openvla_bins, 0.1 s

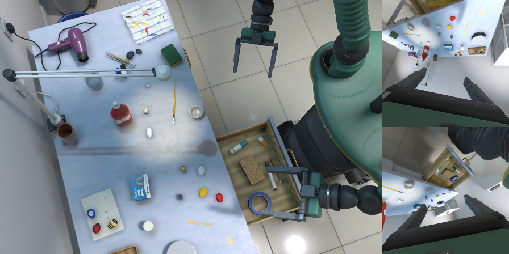R 215 -194 1360, -10 94 34, 96 19 -23, 110. L 216 179 1087, -86 0 51, -19 93 -32, 110. Base. Camera 1573, 0 -30 -95

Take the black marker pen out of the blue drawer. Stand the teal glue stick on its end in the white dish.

128 128 128 128 128 128 255 128 128 128 128 128 128 255 128 128 128
